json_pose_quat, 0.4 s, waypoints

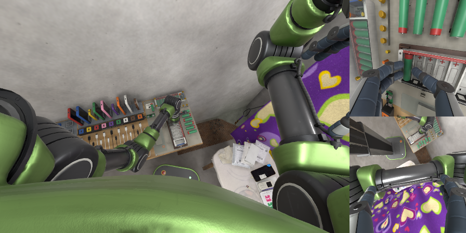R 271 -207 1622, 0 0 -100, 100 0 0, 126, tips 0 -75 146, 12 74 147, -12 74 147. L 490 94 891, 34 16 -93, -84 -40 -37, 16, tips 0 17 145, 12 -16 146, -12 -16 147. Base. Head 10 66. Camera 93 10 1814, 40 7 -91, 17 -99 0
{"right": {"position": [0.271, -0.207, 1.622], "rotation": [0.001, -0.707, -0.707, 0.001], "gripper": 0.126, "thumb": [0.000, -0.075, 0.146], "index": [0.012, 0.074, 0.147], "middle": [-0.012, 0.074, 0.147]}, "left": {"position": [0.490, 0.094, 0.891], "rotation": [0.160, -0.829, 0.526, -0.102], "gripper": 0.016, "thumb": [0.000, 0.017, 0.145], "index": [0.012, -0.016, 0.146], "middle": [-0.012, -0.016, 0.147]}, "base": [0.000, 0.000, 0.000], "head": [0.170, 1.149]}

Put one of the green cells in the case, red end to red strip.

{"left": {"position": [0.490, 0.093, 0.896], "rotation": [0.158, -0.830, 0.526, -0.100], "gripper": 0.017, "thumb": [0.000, 0.016, 0.145], "index": [0.012, -0.018, 0.146], "middle": [-0.012, -0.017, 0.147]}, "head": [0.168, 1.147]}
